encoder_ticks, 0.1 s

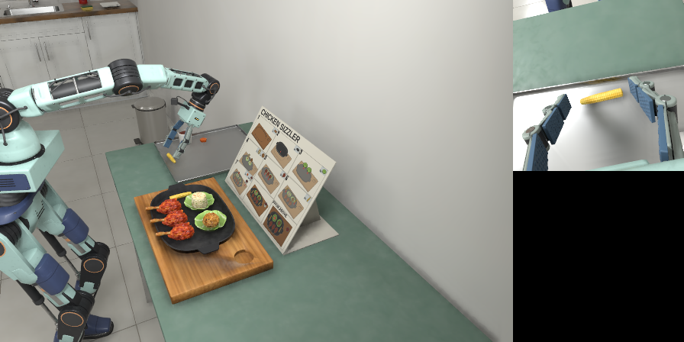R joints -9 77 48 53 -38 102 20, 468 232 52, -54 -27 -80, -46 89 0, 91. Torso joints 403. Base. Camera 697 -1159 807, 6 85 -53, 100 -7 -1
1951,2919,2592,2651,1613,3212,2275,91,403,0,0,2048

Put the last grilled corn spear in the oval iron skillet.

1955,2929,2584,2670,1611,3185,2278,95,403,0,0,2048
